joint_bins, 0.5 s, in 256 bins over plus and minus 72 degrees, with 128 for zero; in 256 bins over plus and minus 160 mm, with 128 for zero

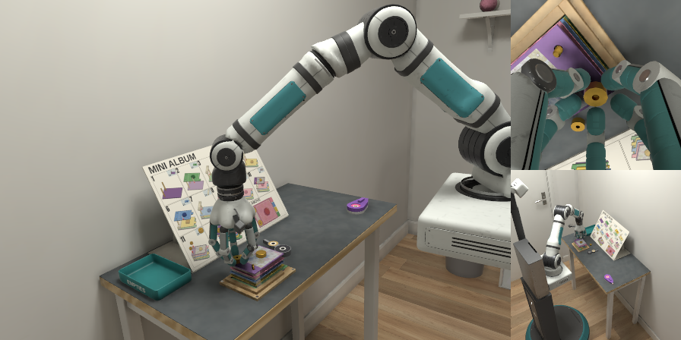R joints -37 38 90 0 51 44, 532 359 874, 1 0 -100, 99 -11 1, 28, tips 0 -22 146, 21 -7 147, 13 18 147, -13 17 146, -21 -7 147. Torso joints 630. Base. Camera -28 1002 1339, 58 -76 -29, -81 -58 -7

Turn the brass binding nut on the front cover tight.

128 128 128 128 129 29 45 128 128 128 128 128 128 128 128 128 128 128 128 128 128 128 128 128 128 128
